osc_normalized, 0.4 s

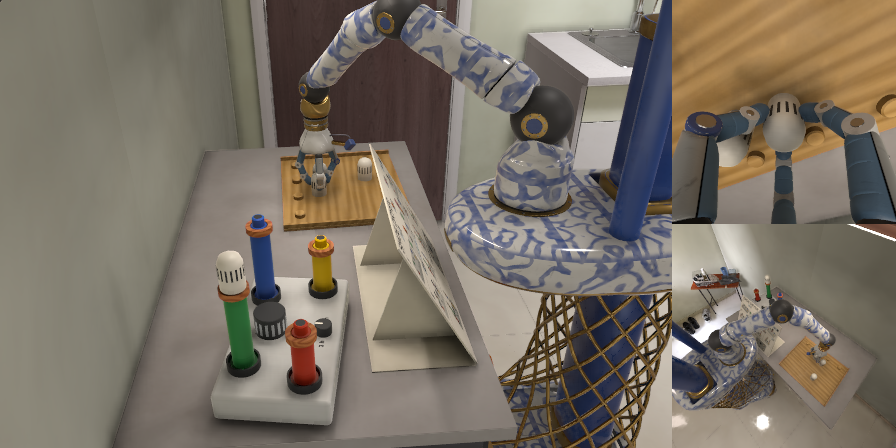R 472 -367 844, 0 0 -100, 84 55 1, 33, tips 0 -24 145, 21 12 146, -21 12 145. Base. Camera 494 1039 1552, -4 -86 -51, -100 6 -3

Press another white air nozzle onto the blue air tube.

[0.032, 0.126, 0.234, 0.000, 0.000, 0.000, 0.75, 0.000, 0.000, 0.000, 0.000, 0.000, 0.000, 0.000, 0.000, 0.000, 0.000, 0.000, 0.000]
